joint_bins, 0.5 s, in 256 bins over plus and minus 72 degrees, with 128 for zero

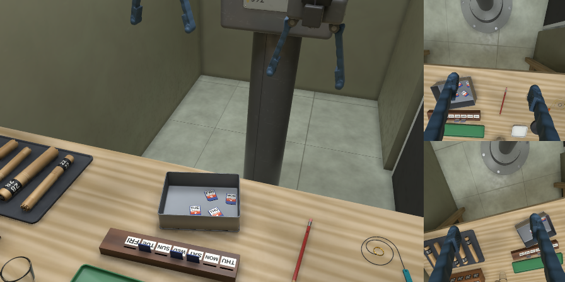R joints 99 54 -69 130 -119 138 -147, 354 -218 328, 0 0 -100, 10 100 0, 124. L joints 98 37 -82 122 -118 121 -141, 400 114 269, 0 0 -100, 9 100 0, 124. Camera 1090 134 613, -75 -24 -61, -30 95 0

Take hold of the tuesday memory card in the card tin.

128 128 128 128 128 128 128 255 124 122 125 120 123 125 134 173
